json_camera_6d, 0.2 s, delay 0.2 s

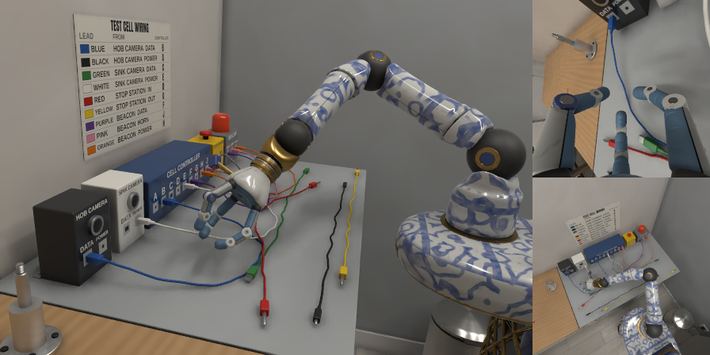R -104 101 775, -63 72 -30, 41 63 65, 40, tips 0 -28 146, 24 14 147, -24 14 146. Base. Camera 433, 7 -95 -32
{"arm": {"position": [-0.104, 0.101, 0.775], "rotation": [-0.658, -0.287, 0.696, 0.413, 0.635, 0.653], "gripper": 0.040, "thumb": [0.000, -0.028, 0.146], "index": [0.024, 0.014, 0.147], "middle": [-0.024, 0.014, 0.146]}, "base": [0.000, 0.000, 0.000]}

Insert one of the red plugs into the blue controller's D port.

{"arm": {"position": [-0.062, 0.121, 0.737], "rotation": [-0.899, -0.192, 0.394, 0.228, 0.564, 0.794], "gripper": 0.039, "thumb": [0.000, -0.027, 0.146], "index": [0.024, 0.014, 0.146], "middle": [-0.024, 0.014, 0.146]}, "base": [0.000, 0.000, 0.000]}
